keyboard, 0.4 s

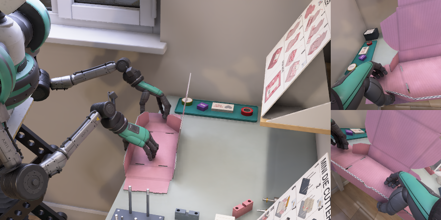R -71 884 1317, 0 98 22, 100 0 -1, 55, tips 17 14 124, 21 84 126, 4 85 124, -11 86 121, -28 87 110. L -24 869 1531, 6 91 -40, -99 1 -13, 61, tips 14 -8 125, 21 -84 125, 4 -85 125, -13 -85 122, -26 -83 111. Base. Camera 1704, 1 48 88, 100 -2 0

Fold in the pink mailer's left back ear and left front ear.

R> x2 middle -1 -2 2 L> d18 r1 s41 k3 e12 l5 x1
